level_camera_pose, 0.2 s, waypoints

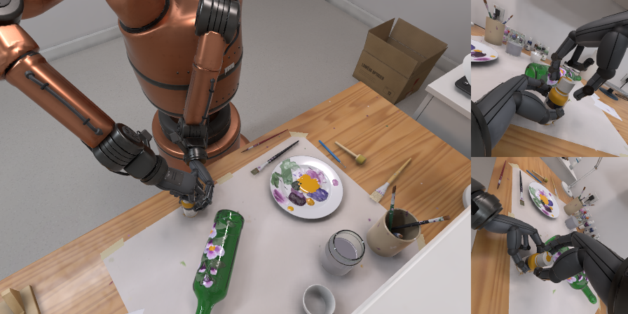R -115 645 345, -1 100 0, 99 1 -12, 36, tips 13 15 104, 20 64 105, 6 64 105, -8 34 55. L -113 691 346, -45 26 -86, -89 0 46, 28, tips 13 -19 104, 20 -60 105, 6 -60 105, -8 -36 47. Camera 1490, 0 82 58, 100 0 0
R471661336499600500599501488036t500500500i500500500m500500500r500500500 L472673337455526414411500546028t500500500i500500500m500500500r500500500

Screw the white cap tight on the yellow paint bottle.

R471661336500600500600500504036r500500499 L472673337455526414411500546013t499484496i499509498m499509497
